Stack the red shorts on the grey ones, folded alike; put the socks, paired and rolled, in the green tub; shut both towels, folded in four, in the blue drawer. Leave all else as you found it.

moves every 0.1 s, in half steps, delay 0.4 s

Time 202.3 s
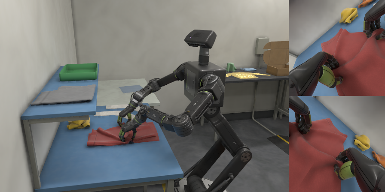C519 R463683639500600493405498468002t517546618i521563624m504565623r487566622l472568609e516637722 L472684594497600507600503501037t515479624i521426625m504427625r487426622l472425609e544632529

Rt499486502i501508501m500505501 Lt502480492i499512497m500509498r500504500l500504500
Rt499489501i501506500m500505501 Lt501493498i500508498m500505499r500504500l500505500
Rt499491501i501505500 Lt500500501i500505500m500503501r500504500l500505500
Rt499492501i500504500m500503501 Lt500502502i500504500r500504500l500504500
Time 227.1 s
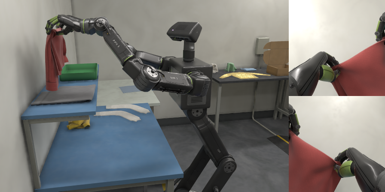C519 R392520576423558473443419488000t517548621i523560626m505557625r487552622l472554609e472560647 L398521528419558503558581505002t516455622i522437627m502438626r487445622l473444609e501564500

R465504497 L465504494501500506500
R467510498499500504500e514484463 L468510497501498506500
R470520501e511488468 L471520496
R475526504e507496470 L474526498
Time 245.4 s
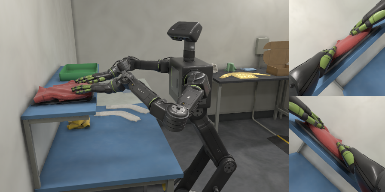C519 R426602578455587479421450464029t556604575i526641600m504653602r482645598l461620589e471583675 L433603533450586506586550489026t552395574i526360602m504347602r483355598l461380589e528597474

Lt503501501i500497493
Li500500501
Ri501503496 Li499502505
Ri501503495 Li500502504
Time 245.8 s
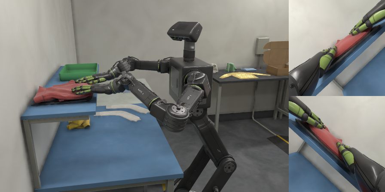C519 R426603578455587479421450464029t556604575i527643598m504653602r482645598l461620589e471584675 L433604533450586506586550489030t555396574i527356596m504347602r483355598l461380589e528598474

R502500501i501503495 L502500504t499500500i500502503
R502504501i501502495 L502504504
R502506501i501502495 L502506501
R503504502t499500499i501503493 L502504501
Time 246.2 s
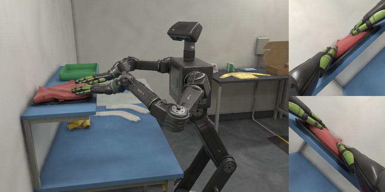C519 R426603578454586479421450464029t556604575i527643598m504653602r482645598l461620589e471584675 L433604533450586506586550489031t557397574i527355595m504347602r483355598l461380589e528598474

Ri501504492 Lt500500501
R500500503t499500499i501503492 Lt499500501
Ri500499501
Rt499501500i499494508
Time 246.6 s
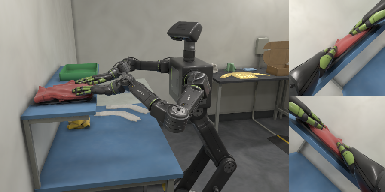C519 R426604578454586479421450464030t556604575i527645596m504653602r482645598l461620588e471585675 L433605533450586506586550489030t556396574i527356596m504347602r483355598l461380589e528598474

Ri499496508
R502502501t499501501 L502502501i500501501
R502506501t500500501 L502504501t499500501
R502506501
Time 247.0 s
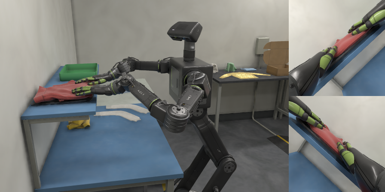C519 R426605578455587479421450464031t555604573i528647590m504653602r482645598l461620588e471585675 L433605533450586506586550489029t556396574i527356596m504347602r483355598l460380589e528599474

Rt501499501i499498502
R500504503
Rm501500499
Ri500499502 Li499500501
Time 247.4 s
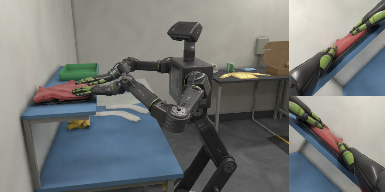C519 R427605578454586479421450464029t555604574i527645595m504654602r482645598l461621588e471585675 L433606533450586506586551489029t556396574i527357597m504347602r483355598l460380588e529599474

hold
Ri500498502 L500502503
R502506501t500500501m500500501 L500504503t500501501
Li500502501
Rt500499501i500498502 L500504500t500500501
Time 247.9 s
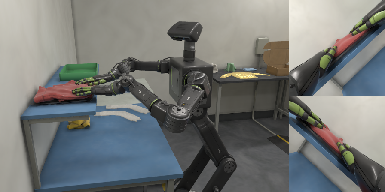C519 R426605578454586479421449464030t556604574i527645596m505653601r482645598l461621588e471586675 L433606533450586506586551489030t556396574i527356596m504347602r483355598l460380588e529599474

Rt499500501
Rt499500501 Li501500500
Rt500500501m499499500 Lt500501501
Rt499500501 Lt498500501
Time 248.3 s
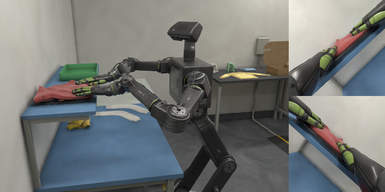C519 R427606578454586478421449465030t556604574i527644596m505654602r482645598l461621588e471586675 L433606533450586506585551489029t556396574i526357597m504347602r483355598l460380588e529599474

R500506503t501499501 Lt499500501
L502504501
R500506503503500500500t501499500 Ll500498497
Ri501498503 Lt499501502
